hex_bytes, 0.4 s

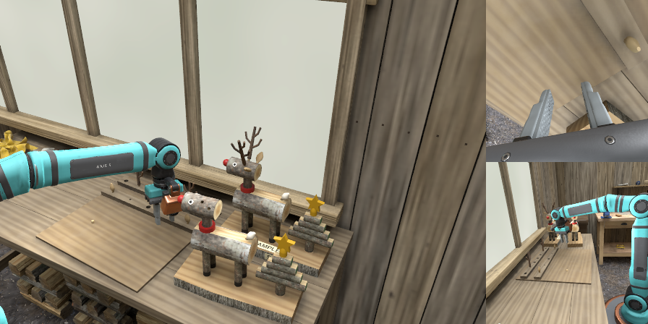R -241 827 1047, -3 99 -16, 85 11 51, 37. Base. Camera 930, 1 50 86, 100 -1 0

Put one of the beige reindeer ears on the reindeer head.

85485E82F65DA04AA9A97800800800
